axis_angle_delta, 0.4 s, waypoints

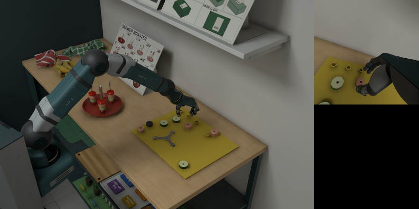R 689 -246 95, 14 17 -98, 77 -64 -1, 47, tips 15 16 124, 24 78 126, 7 77 125. Base. Camera -461 -941 1081, 66 49 -57, 60 -80 0

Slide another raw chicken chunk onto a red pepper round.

position: 0.3 -1.8 -2.9; rotation: -0.06 -0.42 -0.91 1.7; gripper: 4.6; thumb: 0.0 -0.1 0.0; index: 0.0 0.0 0.0; middle: 0.0 0.0 0.0
base: 0.0 0.0 0.0
